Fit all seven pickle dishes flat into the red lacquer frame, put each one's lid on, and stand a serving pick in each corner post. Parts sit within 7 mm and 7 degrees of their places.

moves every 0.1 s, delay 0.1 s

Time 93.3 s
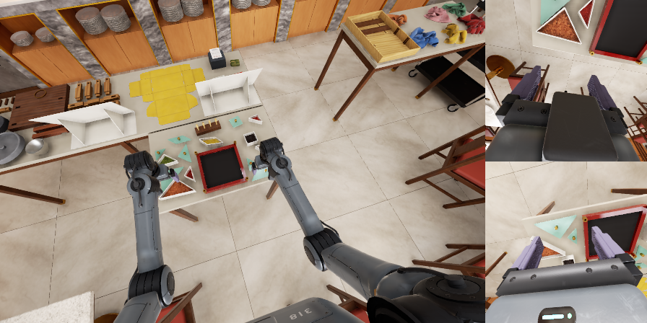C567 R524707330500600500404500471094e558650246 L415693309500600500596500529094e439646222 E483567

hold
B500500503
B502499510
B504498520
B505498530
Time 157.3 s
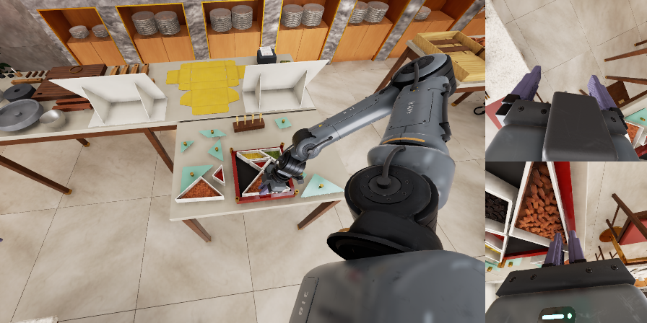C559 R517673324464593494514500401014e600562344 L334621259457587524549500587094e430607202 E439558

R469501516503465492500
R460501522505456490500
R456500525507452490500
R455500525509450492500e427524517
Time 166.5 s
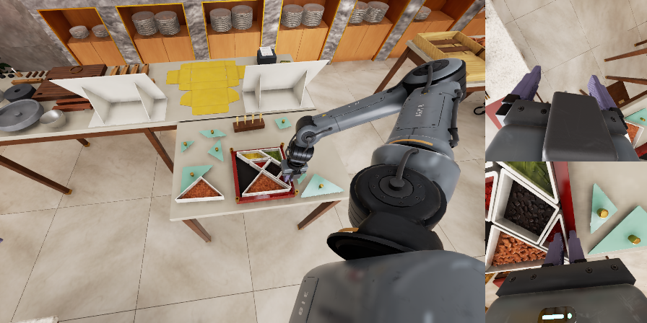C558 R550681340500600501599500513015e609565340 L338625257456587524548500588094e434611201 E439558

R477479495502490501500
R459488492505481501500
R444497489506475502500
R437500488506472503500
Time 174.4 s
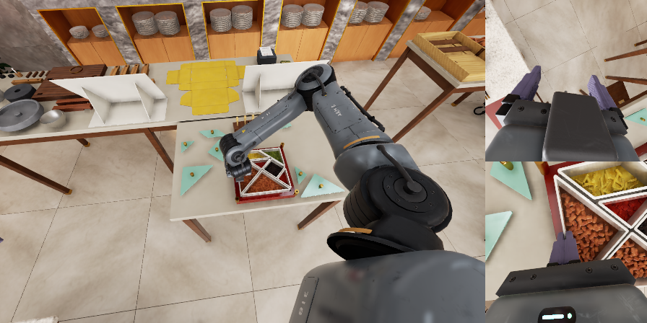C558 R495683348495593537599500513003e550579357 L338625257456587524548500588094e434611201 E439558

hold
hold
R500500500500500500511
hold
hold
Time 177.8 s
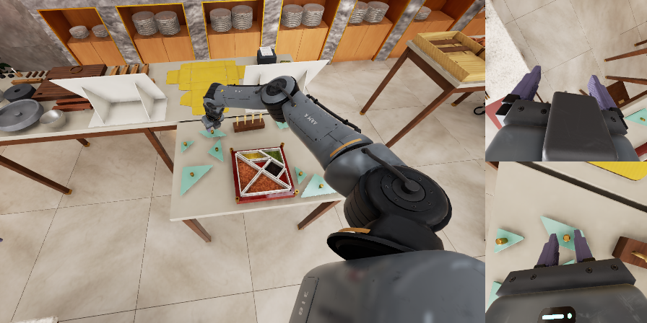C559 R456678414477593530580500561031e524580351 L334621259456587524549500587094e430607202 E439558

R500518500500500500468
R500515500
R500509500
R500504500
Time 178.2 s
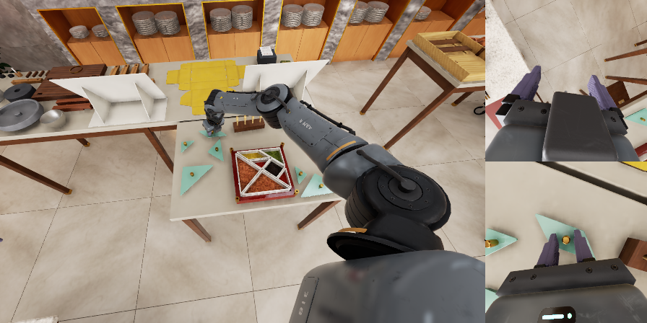C559 R456685414477593530579500561031e522584349 L334621259456587524549500587094e430607202 E439558

hold
R500500500
hold
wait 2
R500493500
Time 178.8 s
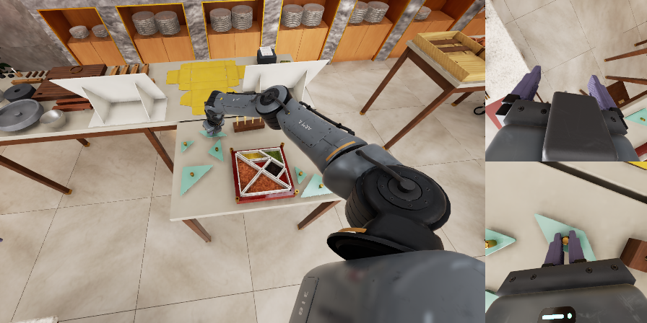C559 R456685414477593530580500561014e521585349 L334621259456587524549500587094e430607202 E439558

R501484500
R503469499e516474511
R508457494e528467515
R522458483499500500500e549473517
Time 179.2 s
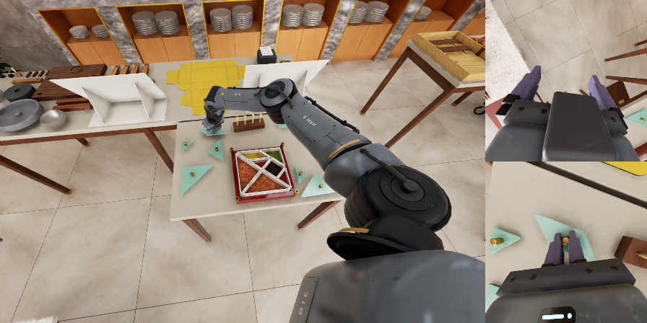C559 R457678413477593530580500561014e525579352 L334621259456587524549500587094e430607202 E439558

R537467471
R547481463
R550493460
R551499458
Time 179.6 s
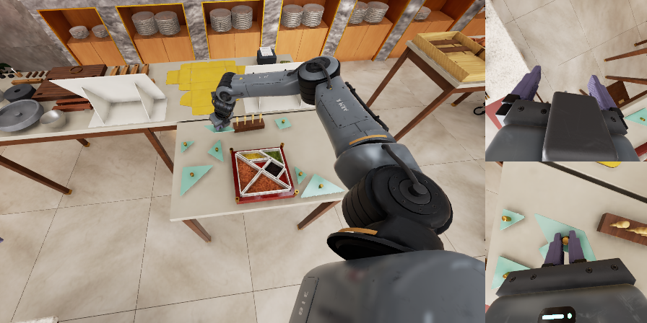C558 R477668399477593530579500561014e560573357 L338625257456587524548500588094e434611201 E439558

R552500458
R553501459
R552501459
R544503464
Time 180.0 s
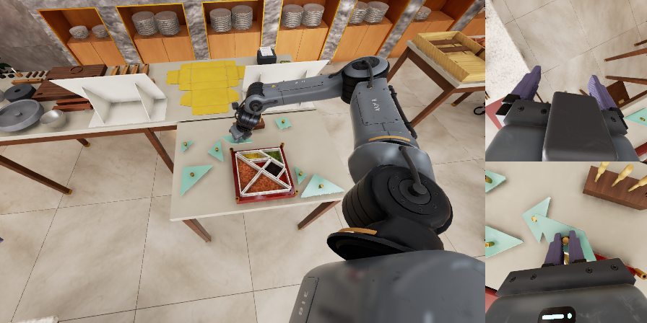C558 R496667383477593530579500561014e580572354 L338625257456587524548500588094e434611201 E439558

R535505472
R521510484
R508515494
R501513499
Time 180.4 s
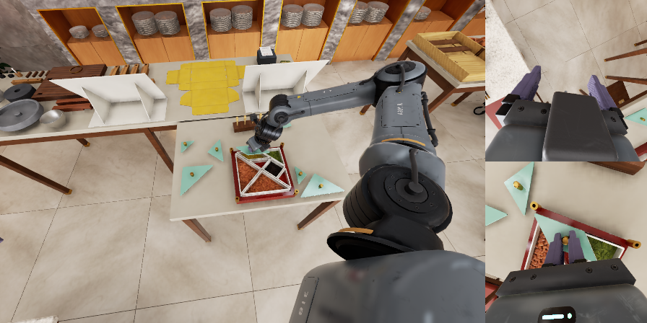C558 R512670371477593529579500561014e595571348 L338625257456587524548500588094e434611201 E439558

R500508500
R500504500
hold
hold
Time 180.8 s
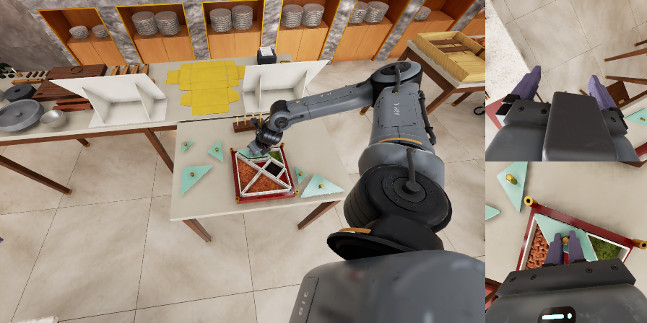C558 R512674371477593529579500561014e594572349 L338625257456587524548500588094e434611201 E439558

hold
R500501500
R500503500500501500500
R501504500
R500504500
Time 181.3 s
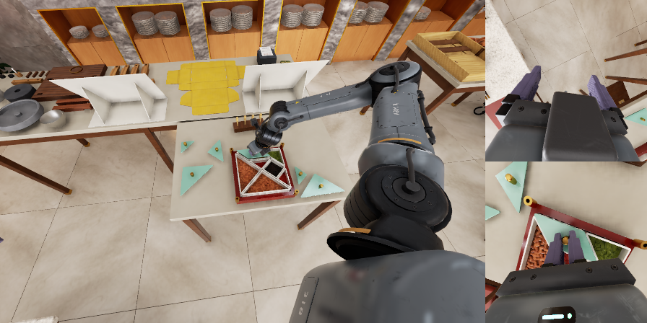C558 R512675371477593529579500561014e593572349 L338625257456587524548500588094e434611201 E439558

R500504500
R500504500
R501504500
R501503500
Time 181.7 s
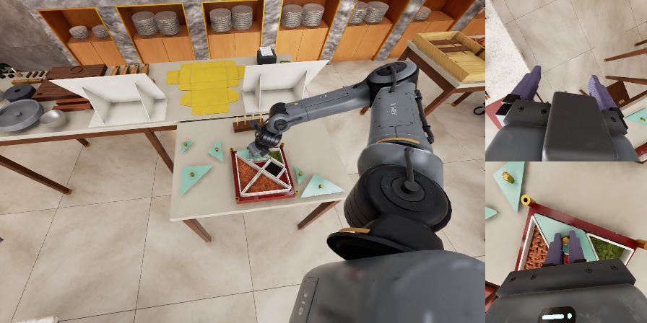C558 R512677371477593529580500561014e592573350 L338625257456587524548500588094e434611201 E439558

R500502500
R499502500
hold
R500502500
hold
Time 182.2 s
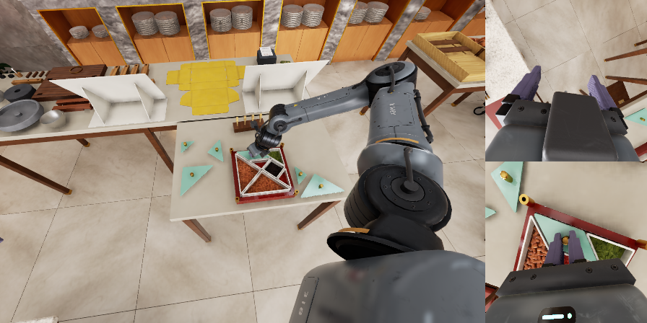C558 R512678371477593530580500560014e592573350 L338625257456587524548500588094e434611201 E439558

hold
R500500500
hold
hold
hold
R500500500500500500512
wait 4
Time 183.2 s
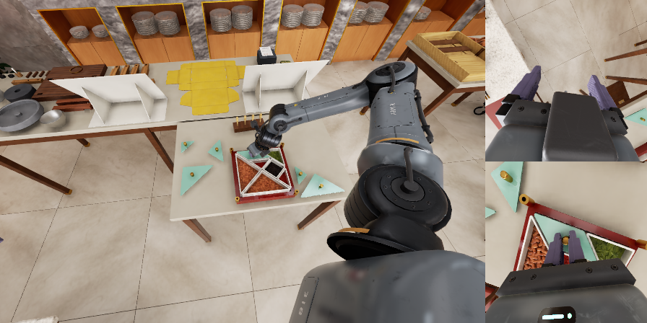C558 R512678371477593530580500561026e592573350 L338625257456587524548500588094e434611201 E439558

hold
R500498500
R500493500
R498487500500500500505
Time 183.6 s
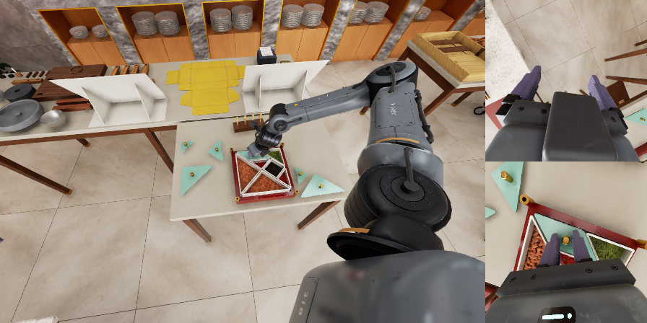C558 R512677371477593530580500561026e592573350 L338625257456587524548500588094e434611201 E439558

R494483498499498500500
R485484495498494499500
R468491490497487496500
R452498485495481494500
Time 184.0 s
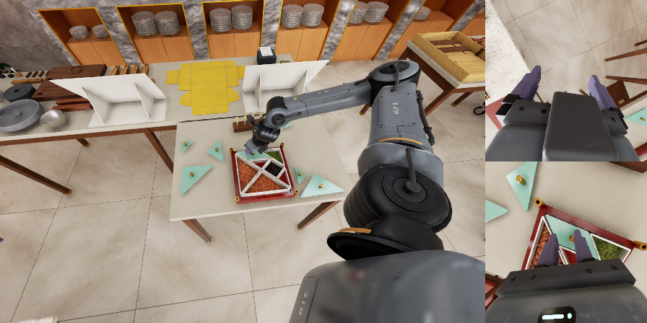C558 R508670369477594526575500566031e592572350 L338625257456587524548500588094e434611201 E439558

R442501481494477494500
R440501480494476493500
R440500480495475492500e428500509
R440500481496475491500e424500502
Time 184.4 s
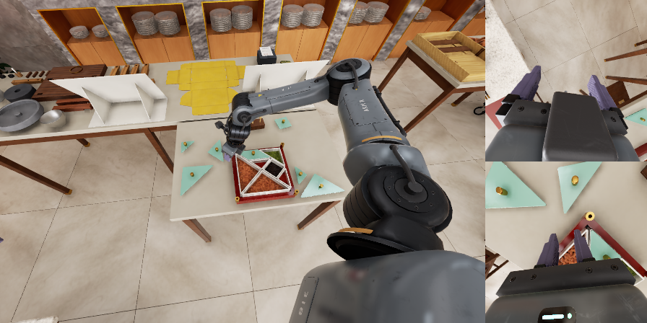C558 R483671361480598510548501588031e568575356 L338625257456587524548500588094e434611201 E439558

R440500482497475491500e423501494
R441501481498476491500e422500486
R442500481499476491500e422497477
R448502484500478492500
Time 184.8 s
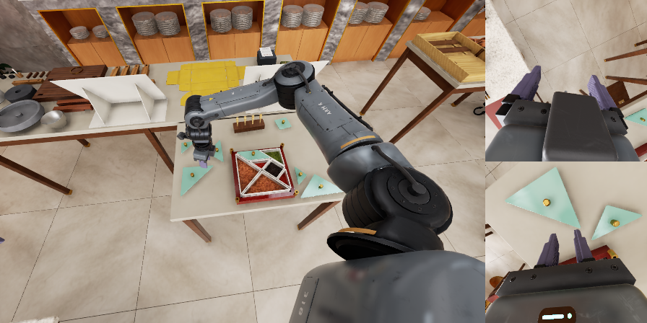C558 R456672353492600501512500599031e534575354 L338626257456587524548500588094e434612201 E439558

R462507489500484495500
R478516493500491497500
R492524498500496498500
R498526500
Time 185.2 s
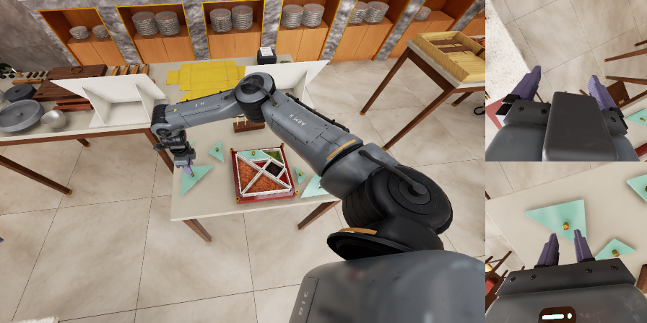C558 R442676348500600499491501600031e510576343 L338625257456587524548500588094e434612201 E439558

R500519500
R500511500
hold
hold
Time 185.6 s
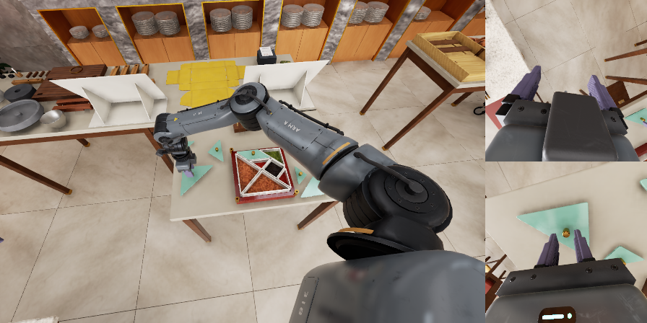C558 R442683348500600499491501600031e507581340 L338625257456587524548500588094e434612201 E439558

hold
R501503500
R501508500
R501514500501500500500
R500518500501500500468
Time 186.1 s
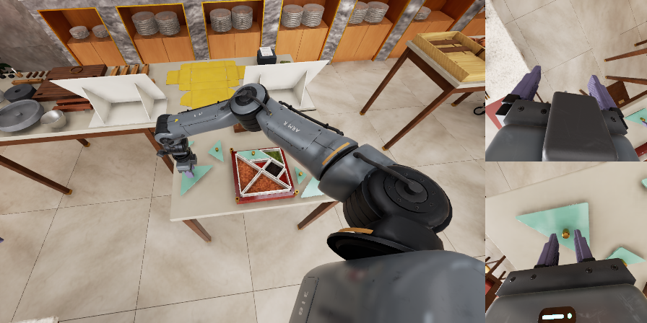C558 R442685348500600499491501600031e507582340 L338625257456587524548500588094e434612201 E439558

R500515500
R500510500
hold
hold
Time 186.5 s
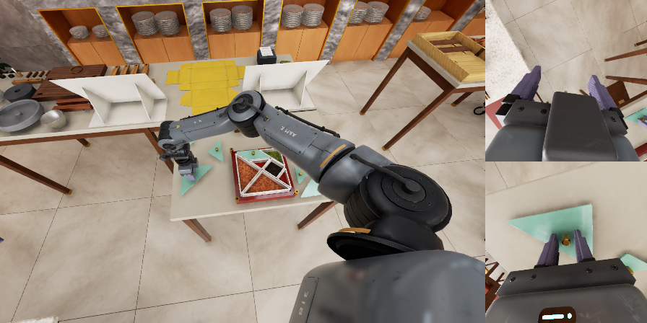C558 R442691348500600500491500600026e506585338 L338625257456587524548500588094e434612201 E439558

hold
hold
hold
R500493500
R500484500
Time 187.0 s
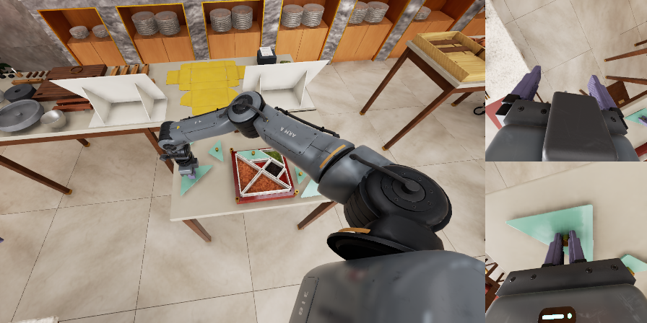C558 R442691348500600500491500600015e506585339 L338625257456587524548500588094e434612201 E439558

R503467500500501500500
R511454498500503500500
R530456495500508500500
R549467491499513500500
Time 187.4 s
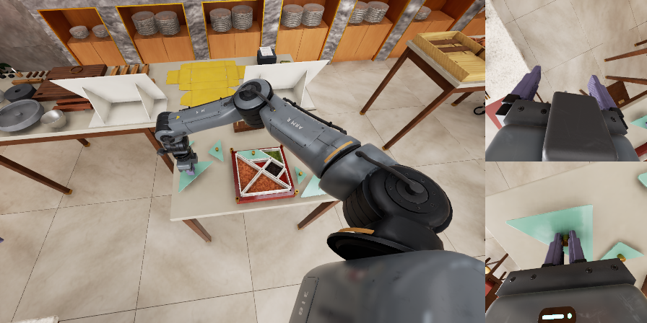C558 R444678348500600501493499600015e511578344 L338625257456587524548500588094e434612201 E439558

R561482488499516500500
R565494487499517499500
R567499487499517499500e558499514
R567500487500517500500e561496510
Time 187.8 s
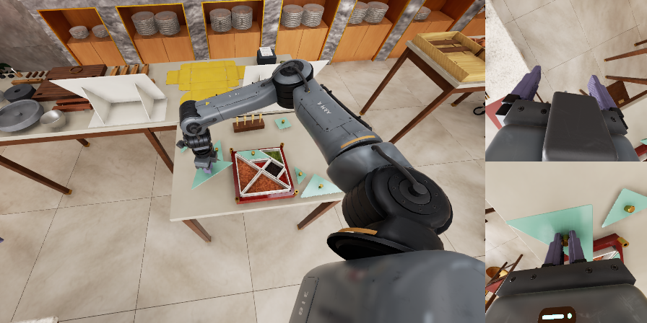C558 R468669343500600500515500599015e536574355 L338625257456587524548500588094e434612201 E439558

R566500487500517500500
R567501486499517499500
R566500486499518499500
R564500487500517500500
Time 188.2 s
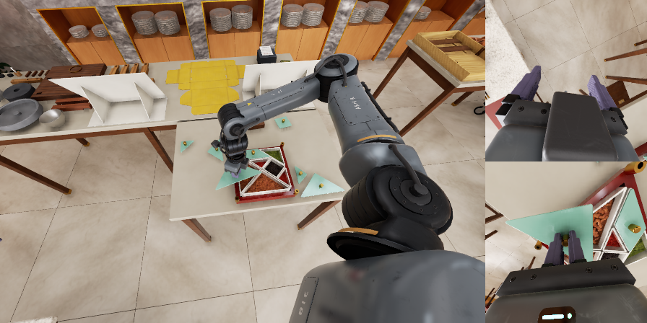C559 R495664338500600500541500591015e560569357 L334620259457587525549500587094e430607202 E439558

R556502489500514500500
R543505492500511499500
R524510495500507499500
R508514498
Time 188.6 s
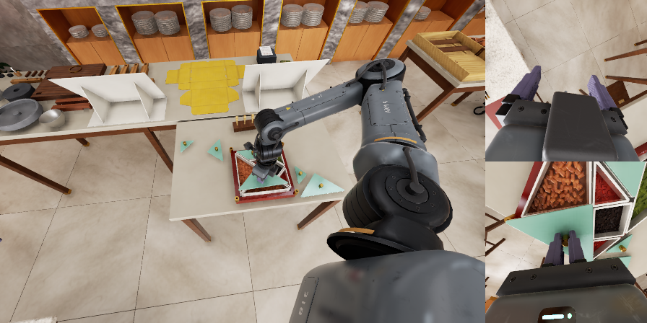C559 R519665333500600500560500580015e584568352 L334621259457587525549500587094e429607202 E439558

R501512500
R500507501
R500503501
hold
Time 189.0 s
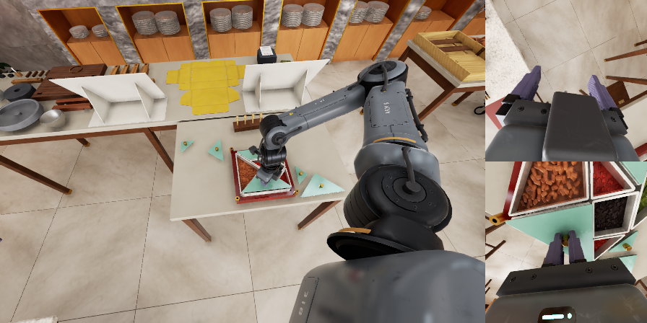C559 R521670333500600500562500578015e584569352 L334620259456587524549500587094e430607202 E439558

hold
hold
R500501500
R500503500
R500503500
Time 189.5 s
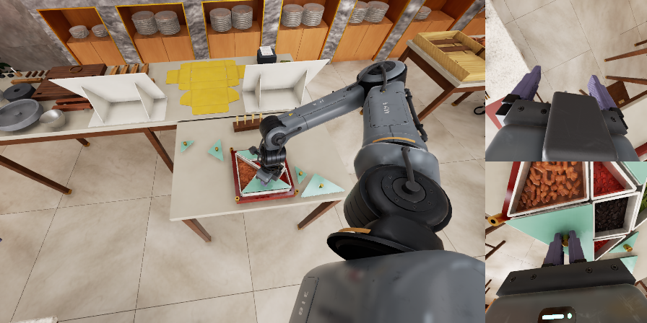C559 R521671333500600500562500578015e584569352 L334620259456587524549500587094e430607202 E439558

R500503500
R500504500
R500504500
R500503500
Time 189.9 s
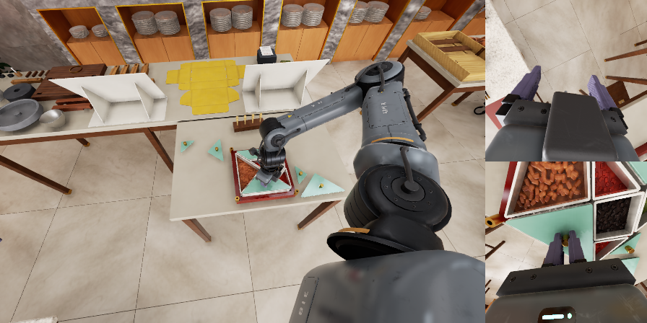C559 R521673333500600500562500578015e583570352 L334620259456587524549500587094e430607202 E439558

R500502501
R500502501
R500501500
hold
hold
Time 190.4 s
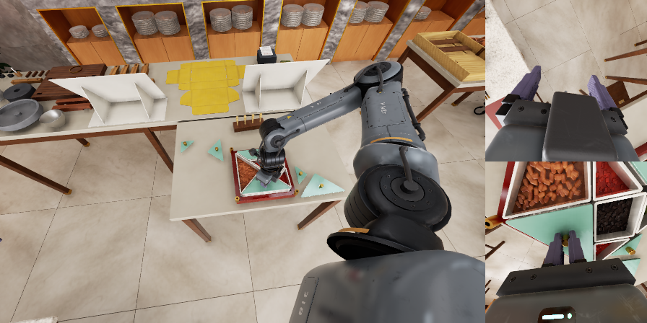C559 R521674333500600500562500578015e583570352 L334621259456587524549500587094e430607202 E439558

R500499500
hold
hold
hold
R500500500500500500512
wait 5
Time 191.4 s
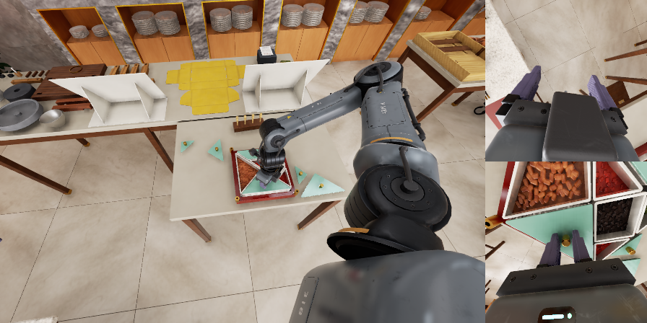C559 R521674333500600500562500578027e583570352 L334620259456587524549500587094e430607202 E439558

R498498502500499500500
R494494505500497500500
R486491512500491500505
R474493524500481500500
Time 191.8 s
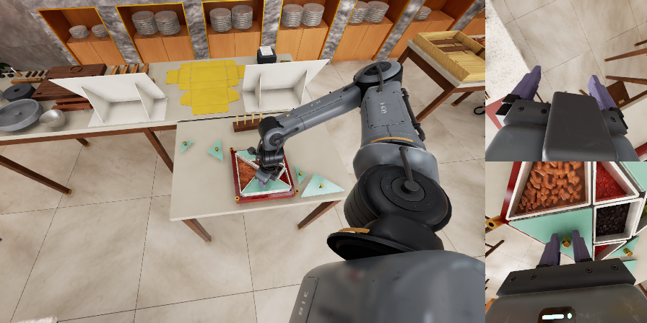C559 R519672334500600500559500581027e582570352 L334620259456587524549500587094e430607202 E439558

R463497535500474500500
R456499540500470500500
R454499541500468500500
R454500542500468500500e458500506
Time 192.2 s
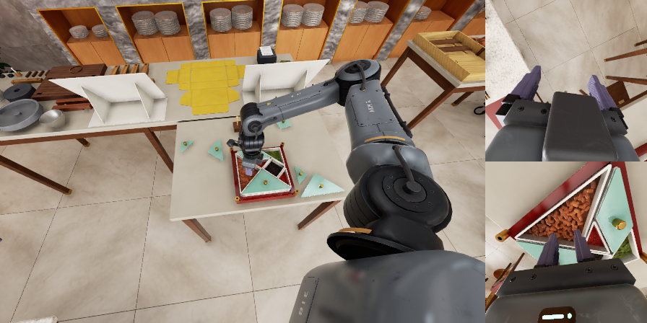C559 R503671350500600500522500597032e571571355 L334620259456587524549500587094e430607202 E439558

R454500542500468500500e454499504
R454500543500467500500e452497501
R455500542500467500500
R455499542501468501500
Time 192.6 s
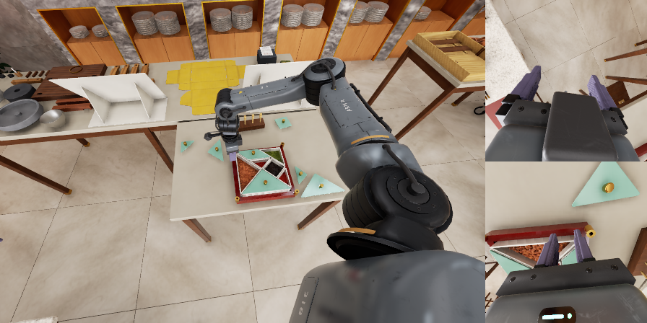C559 R483671368500600499473501596032e550571357 L334621259456587524549500587094e430607202 E439558

R458501539501471501500
R467504531501477500500
R478509521501484500500
R491515510500492500500
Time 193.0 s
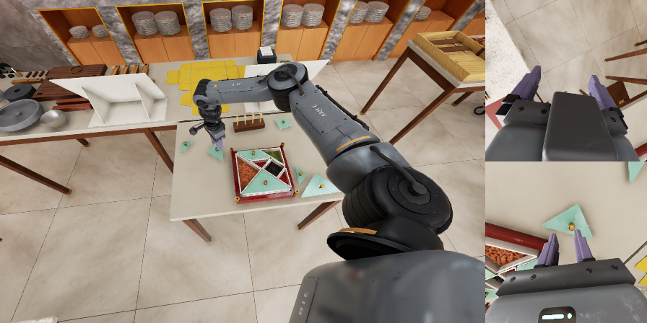C559 R466672383500600500438500579032e528572353 L334620259456587524549500587094e430607202 E439558

R499516503
R501512500
R500506500
hold
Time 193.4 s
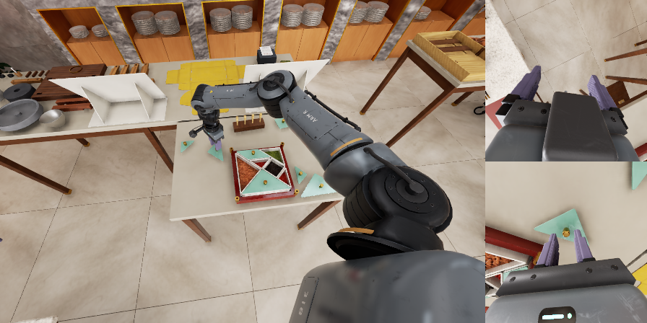C559 R465678385500600499435501576032e521575351 L334621259456587524549500587094e430607202 E439558

hold
hold
R501504500
R501508501
R500514500
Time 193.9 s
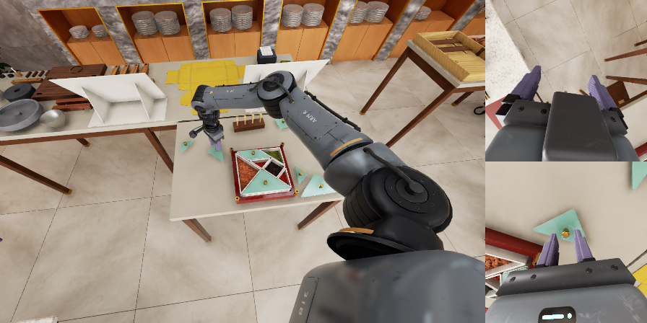C559 R465679385500600500435500576032e521576351 L334621259456587524549500587094e430607202 E439558

R500518500500500500468
R500515500
R500510500
hold
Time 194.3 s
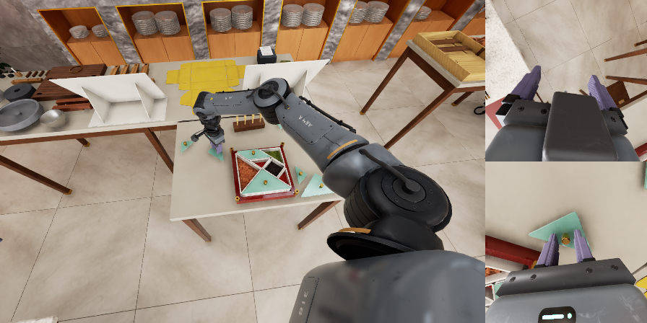C559 R465685385500600499435501576028e519580349 L334621259456587524549500587094e430607202 E439558

hold
hold
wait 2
R500495500
R501487500
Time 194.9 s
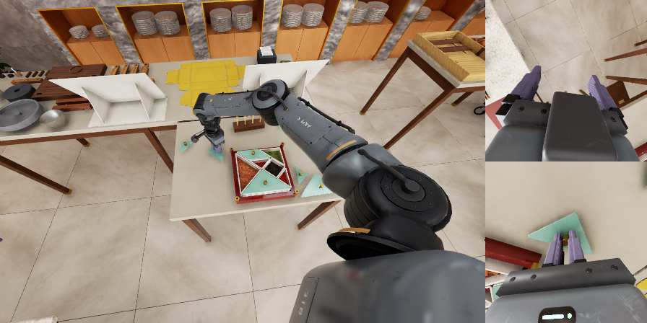C559 R465686385500600499435501576014e519581349 L334621259456587524549500587094e430607202 E439558

R501471501501501500500
R503457500500504500500
R514453498500514500500
R528458495500526500500
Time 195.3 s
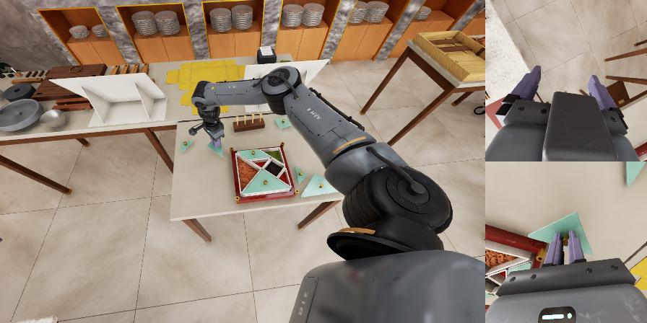C559 R466672385500600500439500579014e524574352 L334621259456587525549500587094e430607202 E439558

R541472492499538500500
R548486491499547500500
R551496490499551500500
R551499490500551500500
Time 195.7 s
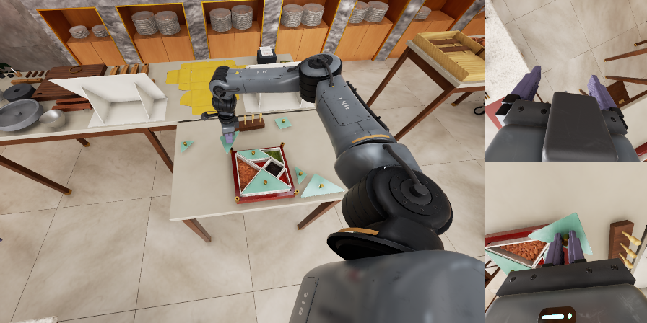C559 R485661381500600500496500600014e546568357 L334621259457587525549500587094e430607202 E439558

R551500491500551499500
R551500491499551500500
R551500490499551500500
R551500490500551500500
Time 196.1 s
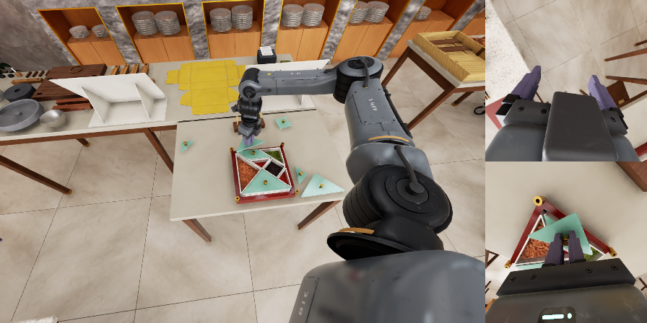C559 R510661376500600500574500567014e576568354 L334621259457587525549500587094e430607202 E439558

R550500491500551499500
R548501491499549500500
R540504492500541500500
R530507494500530500500e524500487 Le500500501
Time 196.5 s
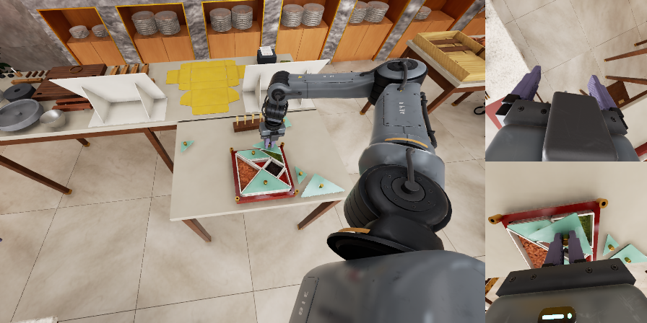C559 R529662373500600500600500509014e590566349 L334621259457587525549500587094e430607202 E439558

R516513497500517500500
R505518500500506500500
R501515500500501499500
R500509500
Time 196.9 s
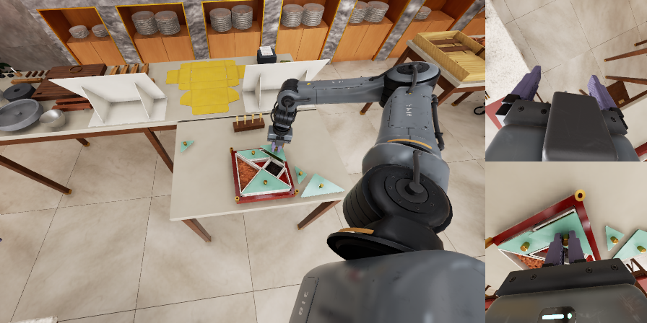C559 R535668372500600500599500487014e596566346 L334620259456587524549500587094e430607202 E439558

R500504500
hold
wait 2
R500501500
R500503500
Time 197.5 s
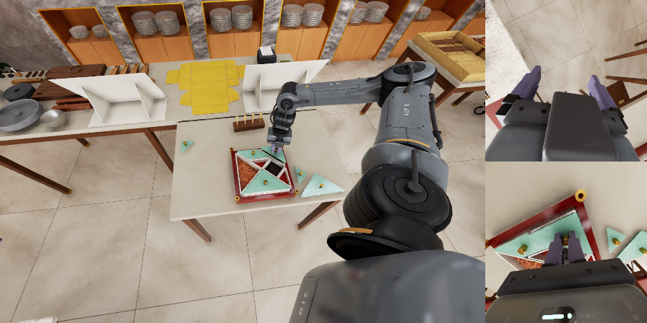C559 R535670371500600500599500487014e595567346 L334621259456587524549500587094e430607202 E439558

R500504500
R500504500
R501505500500501500500
R501504500
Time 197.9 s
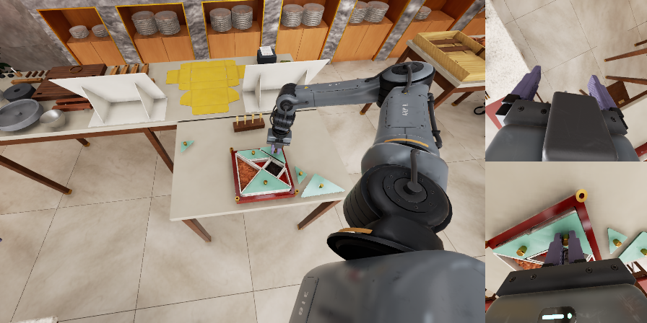C559 R535672371500600500599500487014e594567347 L334621259456587524549500587094e430607202 E439558

R500503500
hold
hold
R500500500
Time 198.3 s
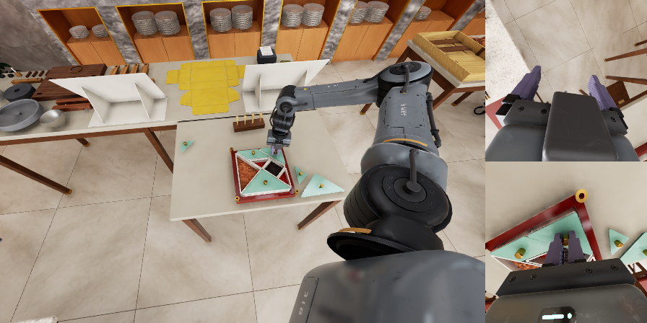C559 R535673371500600500599500486014e594567347 L334621259456587524549500587094e430607202 E439558

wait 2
R500498500
R500497500
R500494500
R500492500
